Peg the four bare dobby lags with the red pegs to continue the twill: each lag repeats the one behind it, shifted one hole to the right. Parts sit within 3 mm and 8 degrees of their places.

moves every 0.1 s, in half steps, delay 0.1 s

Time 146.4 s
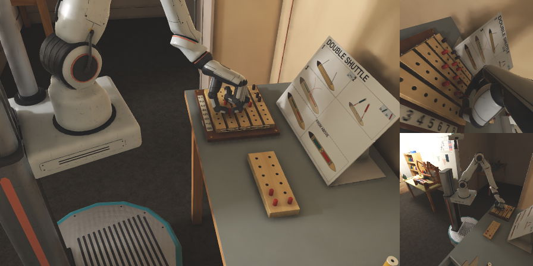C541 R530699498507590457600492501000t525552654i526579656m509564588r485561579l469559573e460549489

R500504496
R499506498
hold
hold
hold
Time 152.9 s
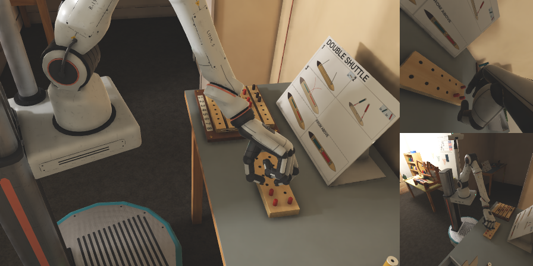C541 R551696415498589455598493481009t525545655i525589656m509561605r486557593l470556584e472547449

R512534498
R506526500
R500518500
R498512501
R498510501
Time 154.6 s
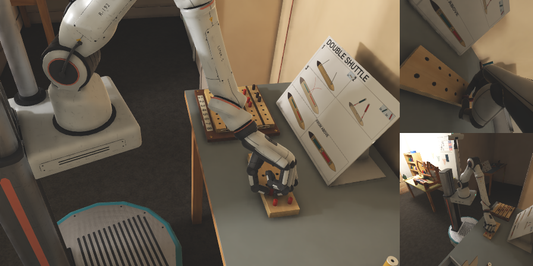C541 R553704415498589455598492481000t524550655i526580658m509561605r486557593l470556584e479553449

Rt501509495i502490494m500500495r500500496l501501496
Rt501511494i502489494r500500496
Rt501511495i502489495m500500495r500500496l501501496
R498496501m500500496r500500496l501501497
R498488501m500500496r500501496l500501497
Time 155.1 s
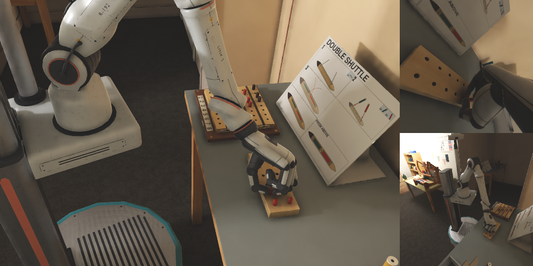C541 R553704414498589455598492481000t524551653i526578656m509562598r486557588l470557580e479553449

R498478501m500500496r500501496l500500497
R498466501m500500496r500501496l500501497
R500456500m500500496r499501496l500501497
R500452500m500501496r499501496l500501497
R498456501
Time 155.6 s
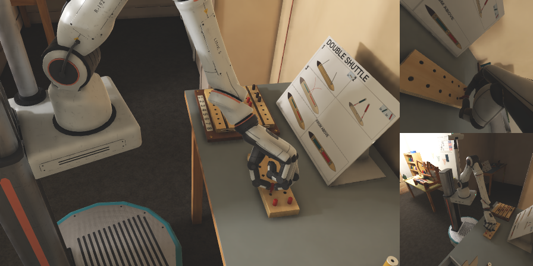C541 R553696415499589454598492482000t524551654i526578656m509562592r486559582l469559575e472547449

R497474499t502511496m500502498r500502498l500501498
hold
hold
hold
R503492520504498494500
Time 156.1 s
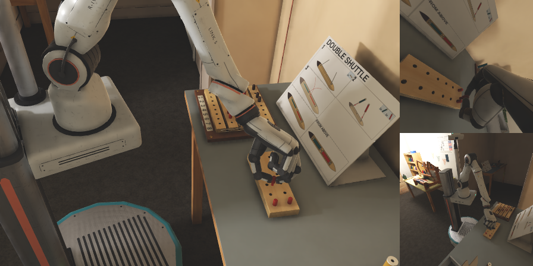C541 R553692414498589455598492481000t524551654i526579656m509564590r486560580l469560572e469545449

R510484543509494490500
R513478565514492486500
R515478575517492483500
R515474586520490480500
R513474593521488482500
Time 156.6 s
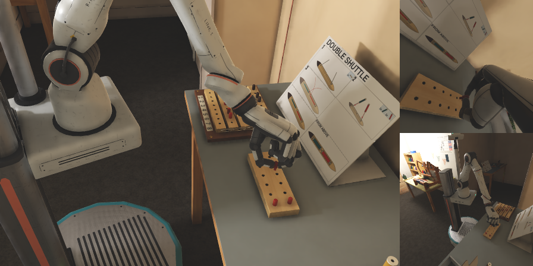C541 R557687430512593465597483486000t524552654i526579657m509564590r486560580l469560572e464542453

R512474598521488482500
R508478597521488482500
R502480599520488484500
R495482602516490486500
R486484601511490490500
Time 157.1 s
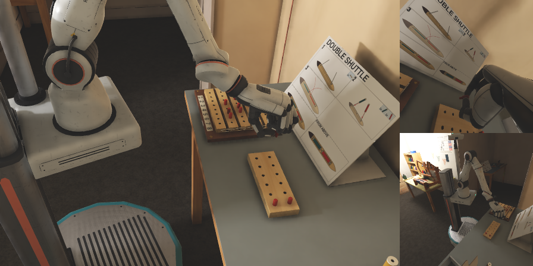C541 R560681458529594483595469492000t524552654i526579657m509564590r486560580l469560572e459540459

R478488602508490493500
R466494600505492496500
R455500593499494503500
R439506584492496507500
R428512578486498514500
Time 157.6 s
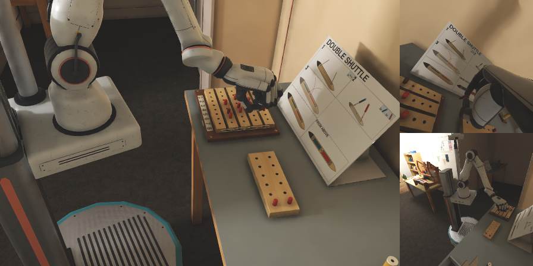C541 R551679485534593488594466497000t524552654i526579657m509564590r486560580l469560572e453539469

R420518568481500518500
R416522561476502522500
R413526558474502522500
R416530555477502524500
R421538551479502523500
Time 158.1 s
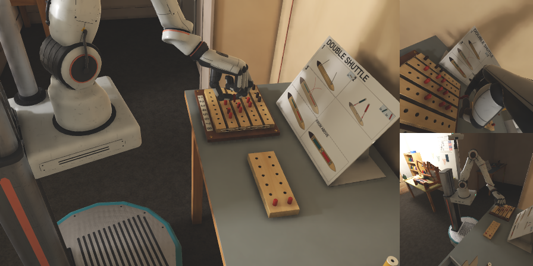C541 R528685501519593468598480501000t524552654i526579657m509564590r486560580l469560572e448541482

R430544543480502520500
R455544527487502516500
R479538512
R492522501500500504500
R497506499
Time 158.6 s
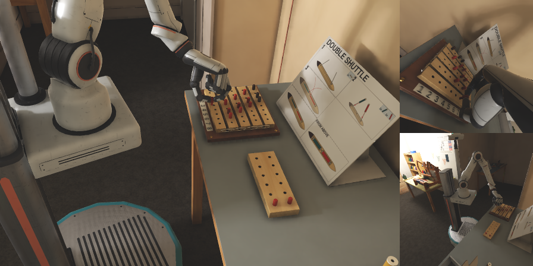C541 R515696509508590456600491501000t524552654i526579657m509564590r486560580l469560572e450547493

R501498497501500502500
hold
hold
hold
hold
hold
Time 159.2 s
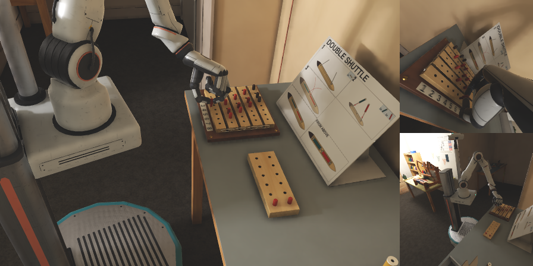C541 R515696509508590456600492501000t524552654i526579657m509564590r486560580l469560572e450547493

R499500496
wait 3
R510504505
R519510512
R519512506
R511508494
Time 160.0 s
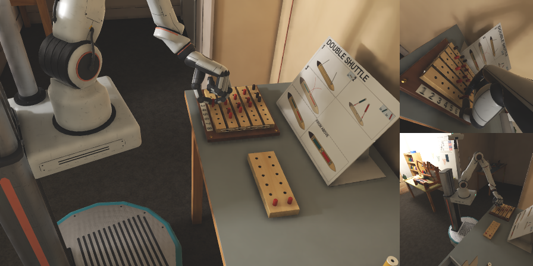C541 R517698511507590456600492501000t524552654i526579657m509564590r486560580l469560572e452549495

R505506490
R503504490
R502506493
R499506498
hold
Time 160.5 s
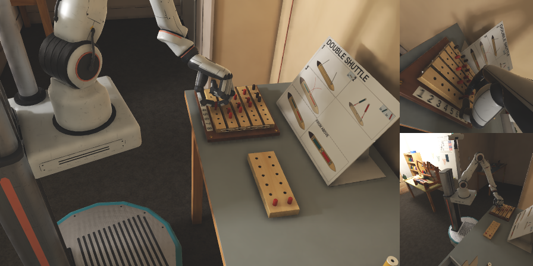C541 R519699509507590456600492501000t524552654i526579656m509564590r486560580l469560572e454550495

R499502498
hold
hold
R499508498
R499518498
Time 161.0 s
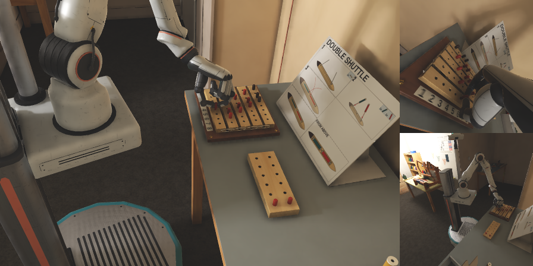C541 R519700509508590457600492501000t524552654i526579657m509564590r486560580l469560572e454550496

R499514498
R499504498
hold
hold
Rt502508497i501492496
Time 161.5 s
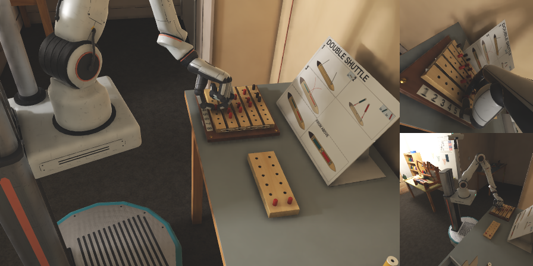C541 R518702509508590457600492501000t524552654i526578656m509564590r486560580l469560572e455551497

Rt501503499i501497499
Rt500499500i500501500
Rt500499500i500501500
Rt500498500i500502500
Rt500498500i499502500
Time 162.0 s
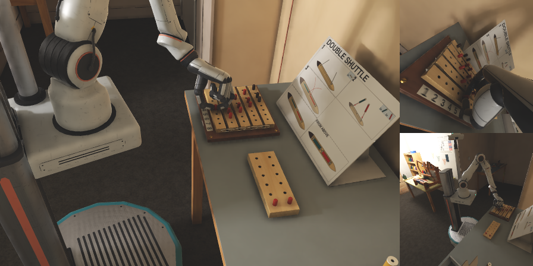C541 R518703509508590457600492501001t524549654i526580656m509564590r486560580l469560572e455551497

Rt501494500i499508500m500499502r500499502l500499502
Rt501493501i499510500m500499508r500496504l500500504
Rt501493501i499509500m500499508r500498508l500498505
Rt501494501i500502500m500500509r500499506l501497508
Rm500500508r500500504l501498505
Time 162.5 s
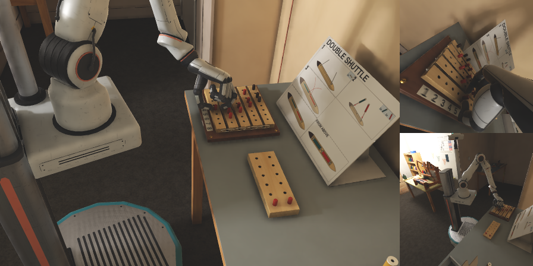C541 R519702509507590457600492501012t524543654i525591656m509563598r486558587l469557578e455551497

Ri500498500m500499507r500500503
Rt501497502m500500503r500500503l501500502
Rt501498502m500500502r500500503
Rt501499502r500500503l500500502
R499498498r500500503l500499502
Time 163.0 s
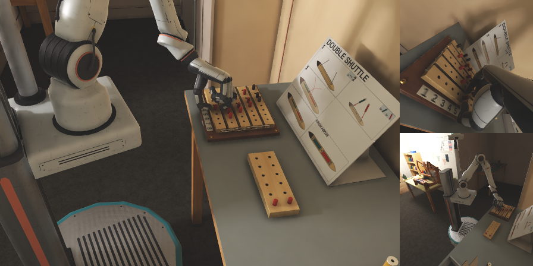C541 R519702509507590457600492501013t524541654i525589656m509562605r486557591l470556583e455551497

R499490498
R499478496t500500501l501499501
R500468496t500502500
R505462492502500499500t499504499
R521454471509502495500
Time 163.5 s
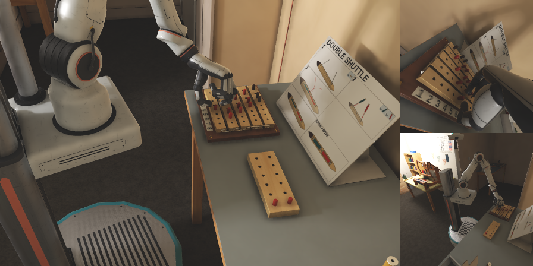C541 R519696509508590457600492501012t525542655i525589656m509562605r486557593l470555585e452548493

R542448446517502489500
R556454426522502485500
R562462420525502482500t500501500
R565466416525504482500
R566468414525504482500
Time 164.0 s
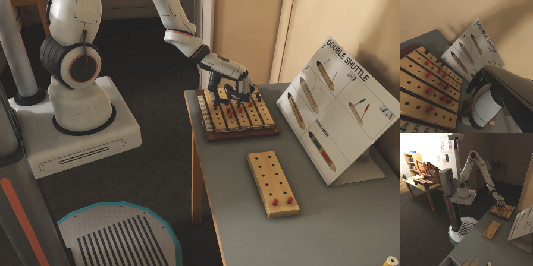C541 R535685492518595476598480496009t524545655i525589656m509562605r486557593l470555585e450539473

R565472410524504483500
R559478410520506484500
R553482408515506488500
R548486405510508492500
R544490399503510497500
